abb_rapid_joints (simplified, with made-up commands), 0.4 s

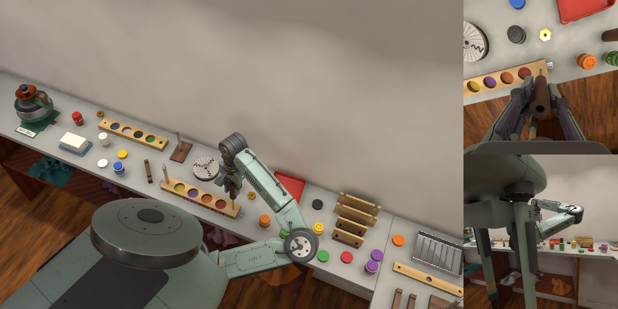R joints 52 107 -58 122 123 -106 81, 546 84 171, -1 0 -100, -2 -100 0, 24. Torso joints 619. Base. Camera -54 -419 1405, 46 39 -80, 63 -77 -1
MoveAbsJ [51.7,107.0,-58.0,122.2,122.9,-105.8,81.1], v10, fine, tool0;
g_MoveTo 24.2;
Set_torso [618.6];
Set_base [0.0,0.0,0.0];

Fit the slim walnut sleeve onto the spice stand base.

MoveAbsJ [54.4,105.2,-66.9,129.1,116.8,-97.3,80.6], v200, fine, tool0;
g_MoveTo 19.9;
